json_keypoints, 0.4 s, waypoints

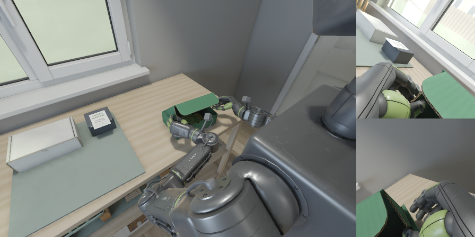R 458 -249 892, 76 49 -42, 59 -79 14, 26, tips 17 26 124, 21 70 126, 4 64 125, -12 63 121, -28 63 110. L 498 -15 893, 89 -38 -26, -43 -89 -13, 0, tips 19 -43 123, 21 -59 126, 4 -55 127, -13 -56 121, -20 -50 108. Base. Camera 30 326 1425, 58 -45 -68, -59 -80 2
{"right": {"points": [366.9, -308.2, 942.1, 444.8, -230.7, 888.8, 472.0, -267.2, 895.3], "thumb": [16.6, 25.9, 124.4], "index": [21.1, 69.8, 126.1], "middle": [4.0, 64.0, 125.3], "ring": [-12.4, 63.5, 121.1], "little": [-28.3, 63.2, 110.0]}, "left": {"points": [391.5, 31.0, 924.3, 493.5, -23.9, 891.3, 502.0, -6.0, 893.9], "thumb": [18.8, -43.1, 123.1], "index": [21.4, -59.1, 126.4], "middle": [4.3, -55.4, 127.2], "ring": [-12.6, -55.6, 120.9], "little": [-20.5, -50.0, 108.5]}, "base": [0.0, 0.0, 0.000]}

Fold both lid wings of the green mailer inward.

{"right": {"points": [385.6, -343.3, 999.1, 419.9, -247.2, 916.7, 493.5, -322.7, 927.4], "thumb": [14.8, -6.5, 124.3], "index": [21.1, 98.7, 125.5], "middle": [4.0, 95.3, 126.2], "ring": [-12.4, 93.7, 122.8], "little": [-28.1, 96.6, 106.7]}, "left": {"points": [391.8, 31.5, 919.7, 492.8, -24.3, 885.1, 501.8, -5.7, 887.8], "thumb": [18.2, -54.3, 118.4], "index": [20.7, -48.3, 122.9], "middle": [3.8, -47.0, 123.6], "ring": [-12.5, -56.0, 121.1], "little": [-36.7, -52.3, 110.2]}, "base": [-0.3, -0.4, 0.000]}
